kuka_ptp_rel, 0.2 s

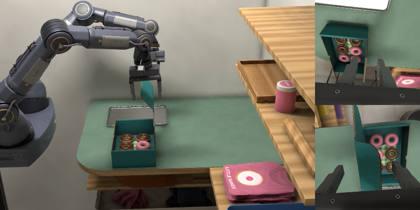R joints -20 46 1 64 -21 75 -64, 579 -71 287, 6 0 -100, -100 0 -6, 90. L joints 19 49 28 60 -16 75 -85, 605 204 247, 0 -43 -90, 100 1 0, 35. Torso joints 576. Base. Camera 605 -1617 1000, 1 90 -44, 100 -2 -2

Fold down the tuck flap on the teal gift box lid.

R: PTP_REL {A1 -0.07, A2 4.25, A3 0.22, A4 -12.38, A5 0.52, A6 8.83, A7 -2.77}
R: GRIP(69.5)
L: PTP_REL {A1 0.02, A2 -0.06, A3 0.01, A4 0.10, A5 0.01, A6 -0.05, A7 0.01}
